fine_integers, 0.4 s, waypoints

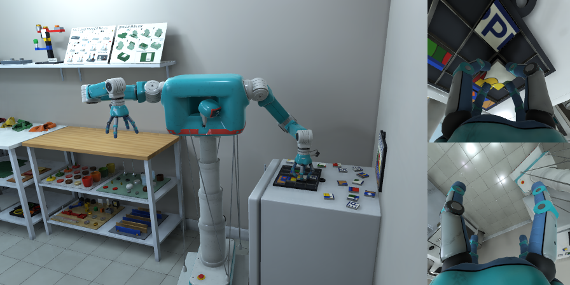R 335 -349 334, 0 0 -100, 0 100 0, 126, tips 0 -73 123, 72 0 123, 0 72 123, -72 0 123. L 143 509 35, 1 0 -100, 24 97 0, 40, tips 0 25 123, 27 0 123, 0 -29 123, -27 0 123. Base. Camera 1764 307 756, -94 -15 -31, -14 99 -4
33484,-34934,33388,2,-31406,-9,12610,0,-7257,12321,7240,0,12327,0,7239,12327,-7240,0,12327,14309,50868,3505,3805,31071,2,3968,0,2454,12301,2664,0,12269,0,-2853,12283,-2654,0,12288,0,0,0

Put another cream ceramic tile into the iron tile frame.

33473,-34938,33386,1,-31408,-9,12610,0,-7253,12323,7235,0,12329,0,7235,12329,-7235,0,12329,14290,50747,3046,3941,31057,1,2509,0,1217,11784,1039,0,11626,0,-1123,11633,-928,0,11650,0,1,-2
